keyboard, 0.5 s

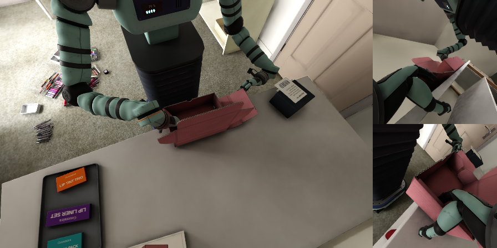R -70 649 263, -23 97 -9, 92 25 32, 61, tips 13 2 104, 18 76 105, 4 77 105. L 256 680 454, -61 57 -55, 42 82 39, 62, tips 13 -2 104, 18 -76 106, 3 -77 106. Base. Camera 1473, 0 91 40, 100 0 0

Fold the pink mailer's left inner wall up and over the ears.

R> middle -1 0 2 L> a20 r61 s43 i3 e9 l4 x1 middle 0 2 0
